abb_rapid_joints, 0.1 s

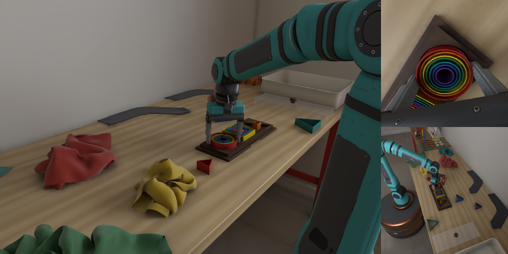R joints 52 -10 123 0 67 8, 349 -367 37, 0 0 -100, 87 50 0, 88. Camera 161 527 462, 29 -87 -39, -94 -33 3
MoveAbsJ [51.9,-9.8,122.7,0.0,67.3,8.0], vmax, fine, tool0;
g_MoveTo 88.3;

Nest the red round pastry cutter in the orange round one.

MoveAbsJ [52.0,-9.8,123.2,0.1,66.6,8.0], vmax, fine, tool0;
g_MoveTo 87.4;
